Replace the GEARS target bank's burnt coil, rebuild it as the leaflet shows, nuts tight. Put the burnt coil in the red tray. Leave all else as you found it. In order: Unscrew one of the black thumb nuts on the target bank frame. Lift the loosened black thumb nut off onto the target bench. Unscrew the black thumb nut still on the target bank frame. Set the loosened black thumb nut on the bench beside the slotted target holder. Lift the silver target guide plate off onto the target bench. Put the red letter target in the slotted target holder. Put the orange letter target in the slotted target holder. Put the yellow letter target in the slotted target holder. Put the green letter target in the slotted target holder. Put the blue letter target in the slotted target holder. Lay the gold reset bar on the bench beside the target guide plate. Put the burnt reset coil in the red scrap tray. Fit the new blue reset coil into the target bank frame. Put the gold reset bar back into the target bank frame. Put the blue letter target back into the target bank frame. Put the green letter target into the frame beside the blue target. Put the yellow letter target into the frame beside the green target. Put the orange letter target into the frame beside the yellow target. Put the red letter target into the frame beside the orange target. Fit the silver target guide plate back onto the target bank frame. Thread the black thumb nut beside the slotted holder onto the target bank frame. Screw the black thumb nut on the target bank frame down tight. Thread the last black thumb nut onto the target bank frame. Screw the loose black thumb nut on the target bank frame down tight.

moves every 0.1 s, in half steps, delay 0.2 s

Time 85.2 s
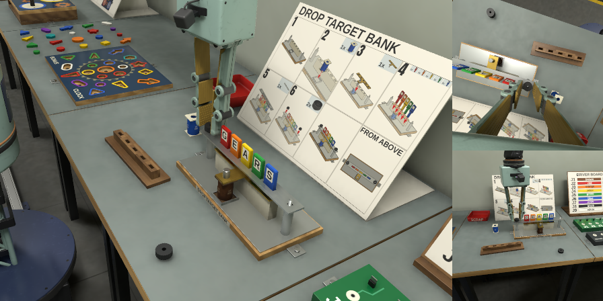C533 R499605429500600500441501581032e430429459

R500500500500586500500
R500500500502586499500
R500500500502586499500
R500500500500586500500
R500500500500586500500
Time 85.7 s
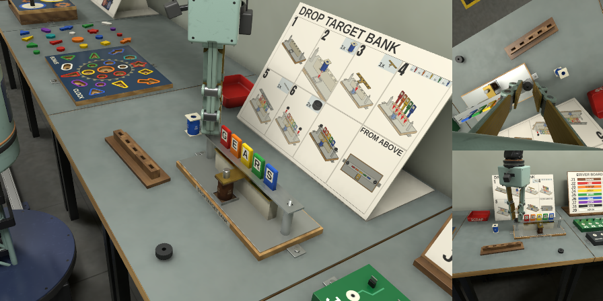C533 R499605429500600500514500599032e430429459

R500500500500586500500
R500500500500586500500
R501500502500586500500
R500500500500586500500
R499500498500586500500
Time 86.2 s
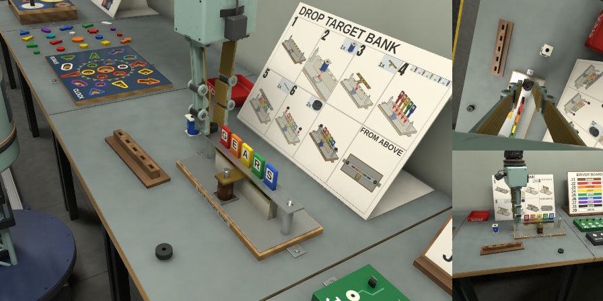C533 R499605429500600500580500561032e430429459

R500500500500588500500
R500500500500586500500
R500500500500586500500
R500502500502586499500
R500500500502586499500
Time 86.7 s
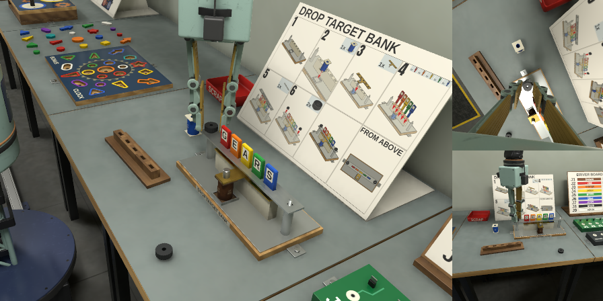C533 R499605429500600500599500487032e431429459

R500498500500586500500
R500500500500586500500
R500500500500586500500
R500500500500586500500
R501500502500586500500
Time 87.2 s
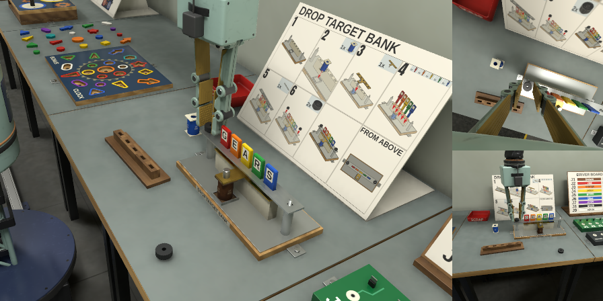C533 R499605429500600500562500422032e431429459

R500500500500586500500
R500500500500582500500
R500500500500554500500
R500500500500524500500
R500500500
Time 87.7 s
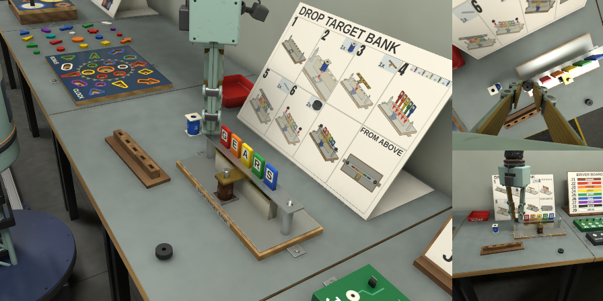C533 R499605429500600500491500400032e430429459

R500500500500500500468
hold
hold
hold
hold
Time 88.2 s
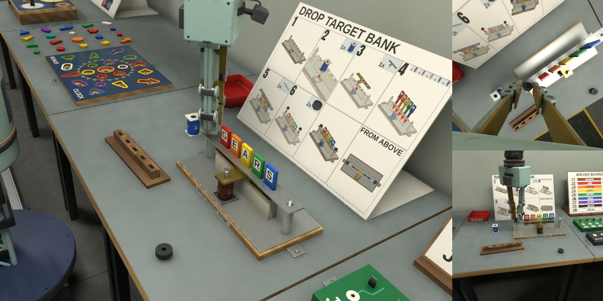C533 R499605429500600500480500402028e430429459

hold
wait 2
R500500500500464500500
R500500500500430500500
R500500500500414500500
R500500500500414500500
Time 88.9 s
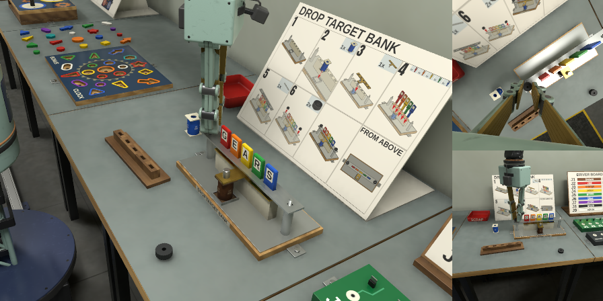C533 R499605429500600500488500401024e430429459

R500500500500414500500
R500500500500414500500
R500500500500414500500
R500500500500414500500
R500500500500414500500
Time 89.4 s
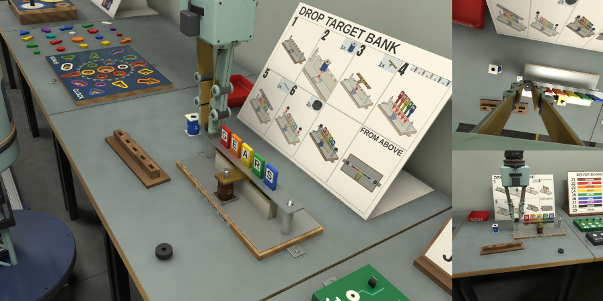C533 R499605429500600500561500421024e430429459

R500500500500414500500
R500500500500414500500
R500500500500414500500
R500500500500414500500
R500500500499414498500
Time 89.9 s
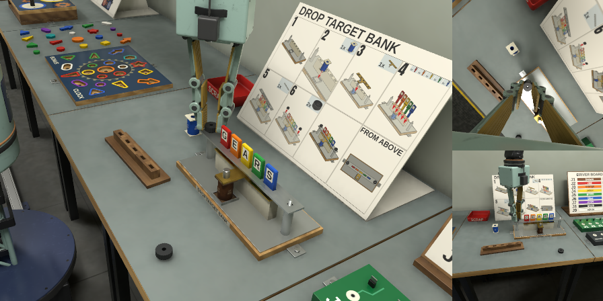C533 R499605429500600500599500486024e431429459

R500500500499414498500
R500500500499412498500
R502500499500414500500
R502500499500414500500
R502500499502414499500
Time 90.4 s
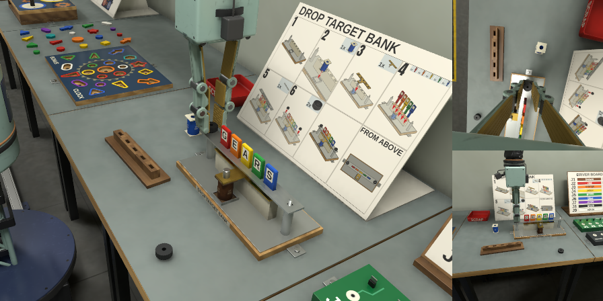C533 R499605429500600500580500560024e431429459

R502500499500414500500
R502502499499414498500
R500502500499414498500
R502502499500414500500
R502502499501414502500
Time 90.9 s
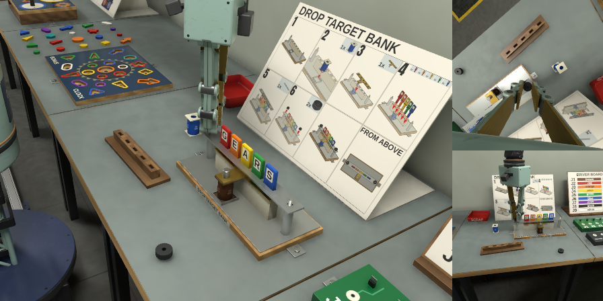C533 R499605429500600500516500599024e431429459

R502502499500414500500
R500502500501414498500
R500502500501414498500
R502502499500412500500
R502502501499412502500
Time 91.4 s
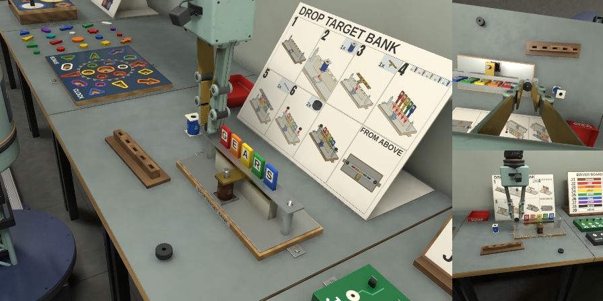C533 R499605429500600500442500582024e430429459

R502502501498414501500
R501502502499414498500
R500502500502414499500
R500502500502414499500
R500502500500414500500
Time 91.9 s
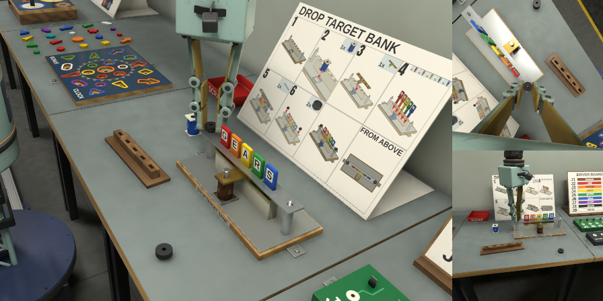C533 R499605429500600500402500518024e430429459

R501502502500414500500
R501502502500414500500
R500502500500414500500
R500502500500424500500
R500502500500454500500
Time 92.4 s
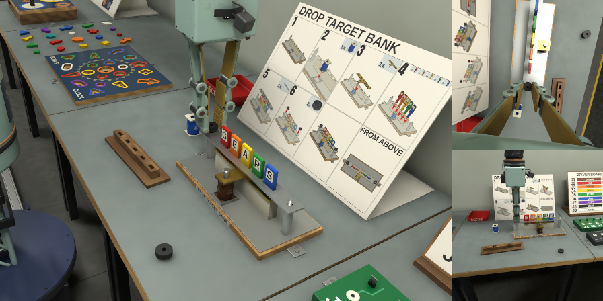C533 R499605429500600500417500444024e430429459

hold
hold
R500502500500502500510
R500502500500502500508
hold
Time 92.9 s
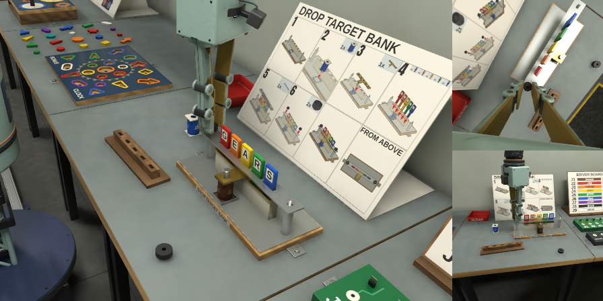C533 R499605429500600500443500418024e430429459

hold
hold
R500500500500526500500
R500500500500558500500
R500500500500580500500
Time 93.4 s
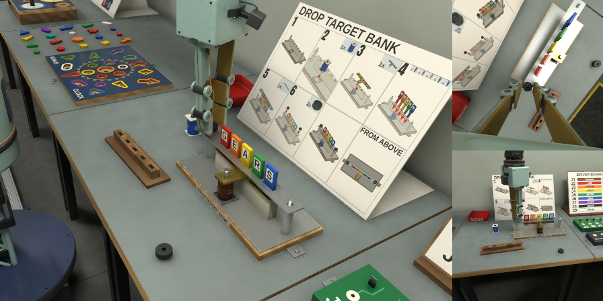C533 R499605429500600500442500418032e431429459

R500500500500586500500
R500500500500586500500
R500500500500588500500
R500500500500586500500
R500500500500586500500
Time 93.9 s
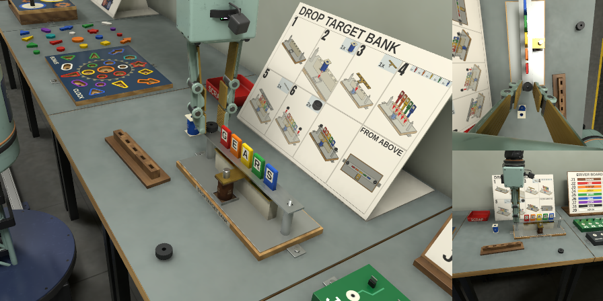C533 R499605429500600500405500470032e431429459

R500500500500586500500
R500500500500586500500
R500500500500586500500
R500500500500586500500
R501500502500586500500
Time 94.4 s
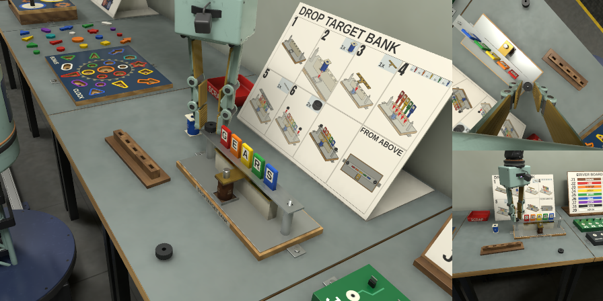C533 R499605429500600500411500546032e430429459

R501500502500586500500
R500500500500586500500
R499500498500586500500
R500500500500586500500
R500500500500586500500
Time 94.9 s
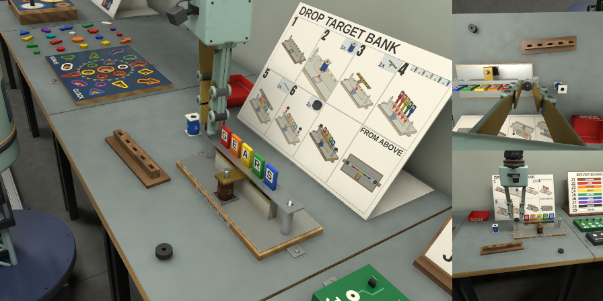C533 R499605429500600500469500595032e430429459

R500500500500586500500
R500500500500586500500
R500500500500586500500
R500500500500586500500
R500500500500586500500
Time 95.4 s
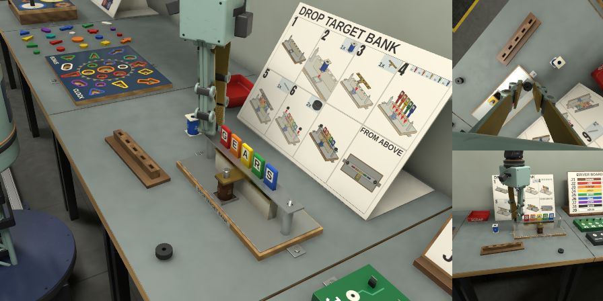C533 R499605429500600500544500590032e430429459

R500500500500586500500
R500500500500586500500
R500500500500586500500
R500500500500586500500
R500500500500586500500
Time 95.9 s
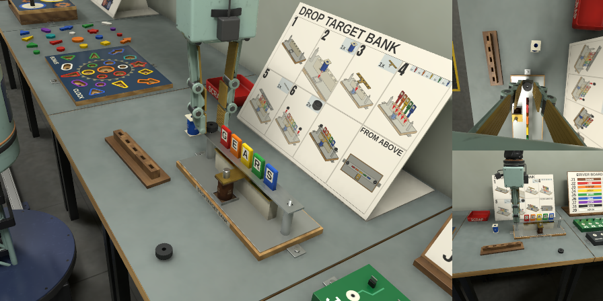C533 R499605429500600500594500533032e431429459

R500500500502586499500
R500500500502586499500
R500500500500586500500
R500500500500586500500
R500500500500586500500
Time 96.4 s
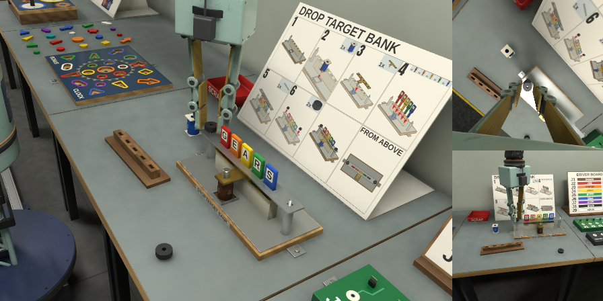C533 R499605429500600500590500457032e431429459

R500500500500586500500
R501500502500586500500
R500500500500586500500
R500500500500586500500
R500500500500582500500
